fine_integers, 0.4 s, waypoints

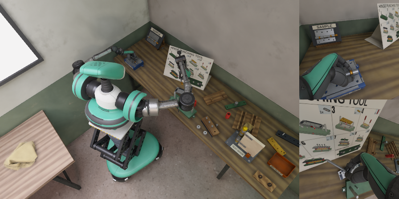R 527 -307 131, -24 37 -90, 47 -77 -44, 3, tips 15 38 125, 23 55 126, 7 56 125, -10 43 56, -22 42 51. L 596 170 54, -20 -52 -83, -93 36 1, 6, tips 15 -31 124, 16 -59 126, 7 -44 65, -10 -42 57, -21 -41 52. Base. Camera -402 -686 1402, 43 34 -84, 46 -88 -11
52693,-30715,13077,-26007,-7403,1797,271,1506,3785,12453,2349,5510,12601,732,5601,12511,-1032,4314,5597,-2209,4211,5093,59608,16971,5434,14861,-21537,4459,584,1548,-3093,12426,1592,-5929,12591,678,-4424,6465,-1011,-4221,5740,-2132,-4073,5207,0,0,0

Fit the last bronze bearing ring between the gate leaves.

52745,-30671,13134,-26006,-7377,1877,0,1662,5549,11802,2159,4486,12211,506,4650,12037,-973,4199,5631,-2142,4116,5150,59603,16967,5334,14957,-21481,4470,809,1544,-2876,12427,1601,-6045,12584,671,-4430,6462,-1022,-4242,5709,-2056,-3941,5334,-14,-66,-3
